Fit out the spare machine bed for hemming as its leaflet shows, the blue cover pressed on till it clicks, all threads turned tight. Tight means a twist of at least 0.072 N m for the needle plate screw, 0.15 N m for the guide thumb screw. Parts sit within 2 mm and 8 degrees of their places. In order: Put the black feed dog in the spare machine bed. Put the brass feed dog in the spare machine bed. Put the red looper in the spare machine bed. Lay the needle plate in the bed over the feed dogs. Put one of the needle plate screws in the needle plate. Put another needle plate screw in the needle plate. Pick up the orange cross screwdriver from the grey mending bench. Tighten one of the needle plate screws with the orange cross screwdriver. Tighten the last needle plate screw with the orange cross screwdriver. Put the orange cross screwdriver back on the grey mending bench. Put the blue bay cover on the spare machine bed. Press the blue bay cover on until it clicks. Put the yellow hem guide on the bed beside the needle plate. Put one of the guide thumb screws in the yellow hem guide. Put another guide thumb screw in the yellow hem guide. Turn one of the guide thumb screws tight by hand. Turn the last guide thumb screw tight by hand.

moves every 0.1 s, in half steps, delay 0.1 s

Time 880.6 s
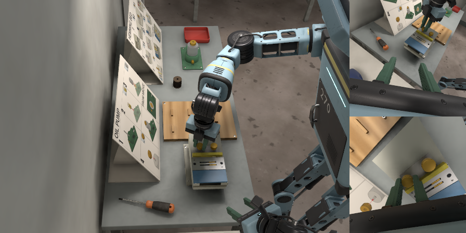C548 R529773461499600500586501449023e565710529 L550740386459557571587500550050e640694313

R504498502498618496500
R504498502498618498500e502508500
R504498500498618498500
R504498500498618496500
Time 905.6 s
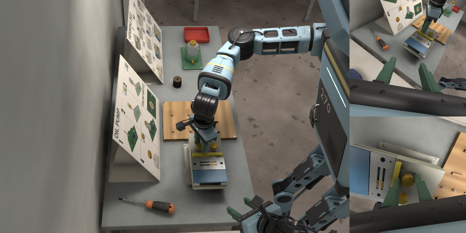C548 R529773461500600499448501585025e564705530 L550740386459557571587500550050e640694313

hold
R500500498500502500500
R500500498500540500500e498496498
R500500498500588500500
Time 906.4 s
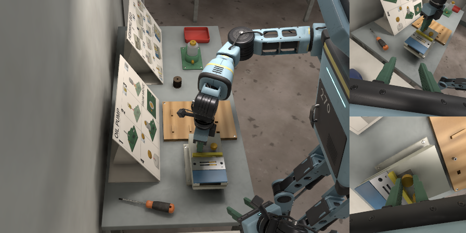C548 R529774461500600500532501595023e564706530 L550740386459557571587500550050e640694312

R500500500500616496500e502504500
R500500500500618496500
R502500502500618498500
R502500502500618498500
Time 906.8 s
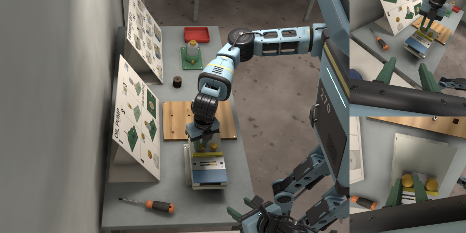C548 R529774461500600499594501535023e565707529 L550740386459557571587500550050e640694312

R502500502500618496500e500504500
R502500502500618496500
R504500502500618496500
R504500502500618496500
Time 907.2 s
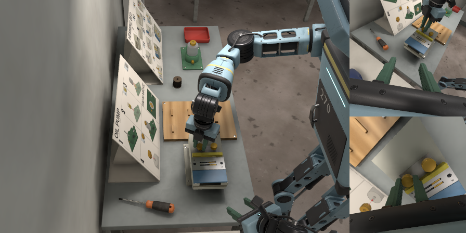C548 R529774461499600500586501449023e565709530 L550740386459557571587500550050e640694312

R504500502498618494500e502506500
R506500502498618496500
R506500502498618496500
R506500500498618496500
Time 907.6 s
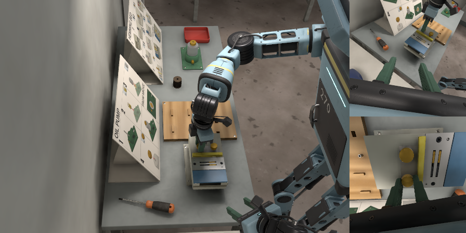C548 R529774461499600500514500401023e565711530 L550740386459557571587500550050e640694313

R506500500498616496500e502510500
R506498500498618496500
R504498498498616496500
R500500500500474500500
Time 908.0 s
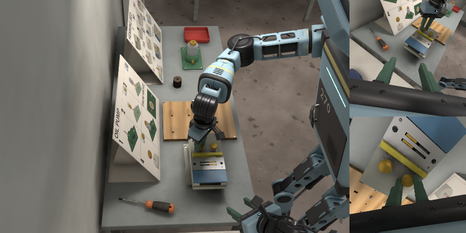C548 R529774461500600500432500426023e566713529 L550740386459557571587500550050e640694313

hold
hold
R500500502500490502500
hold
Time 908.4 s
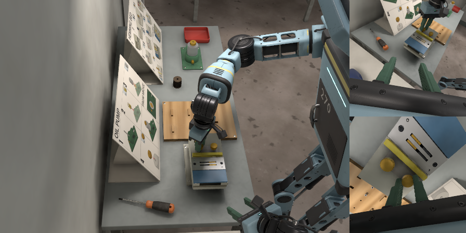C548 R529774461500600500450500413023e566714529 L550740386459557571587500550050e640694313

R500500502500506500500
R498500502500528500500e498496500
R498500502500550500500
R498500502500560500500
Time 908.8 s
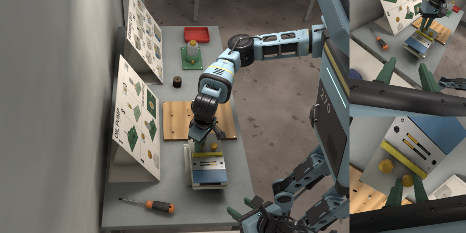C548 R529774461499600500439500421023e566713529 L550740386459557571587500550050e640694313

R500500500500556500500
R500500500500534500500
R500500500500512500500
hold
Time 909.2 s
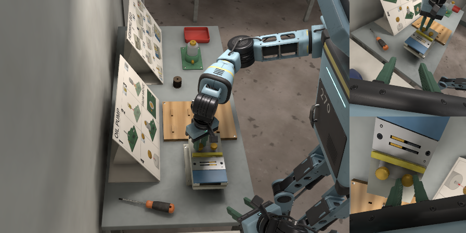C548 R529774461499600501418500443023e566715529 L550740386459557571587500550050e640694313

hold
R500500498500502500513
hold
hold
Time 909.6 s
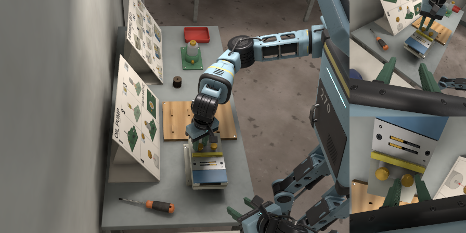C548 R529774461499600501417500444030e566715529 L550740386459557571587500550050e640694313

hold
R502494500
R504468500
R508440496500500500514
R524424486e492462502
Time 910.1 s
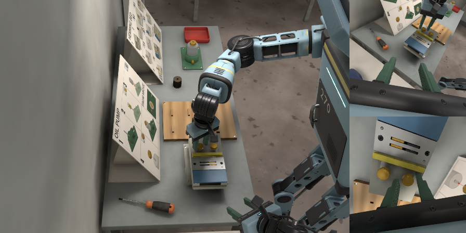C548 R529771461499600501417500444036e566714529 L550740386459557571587500550050e640694313

R542422476e492460496
R552426472
R554434470
R546450474
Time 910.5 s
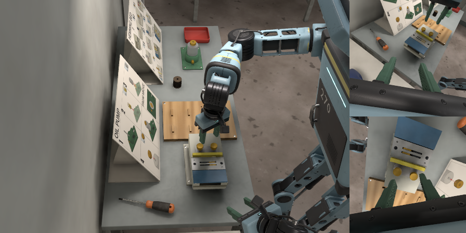C548 R537754456499600500417499444050e564706529 L550740386459557571587500550050e640694313

R530466482
R514484492
R504496498
hold
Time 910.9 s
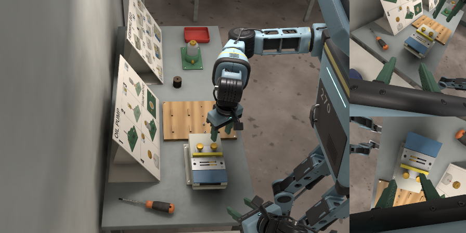C548 R544746452499600500417500444050e564703526 L550740386459557571587500550050e640694313

hold
hold
hold
hold
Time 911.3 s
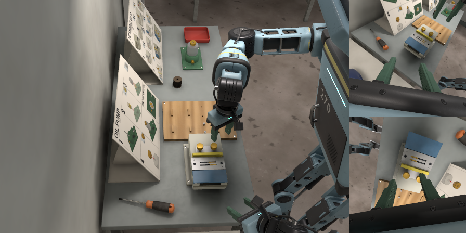C548 R544746452499600500417500444050e564703526 L550740386459557571587500550050e640694313

hold
hold
hold
hold
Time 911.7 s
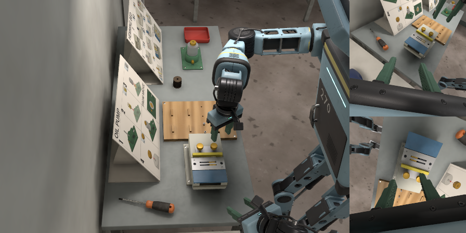C548 R544746452499600500417500444050e564703526 L550740386459557571587500550050e640694313

done
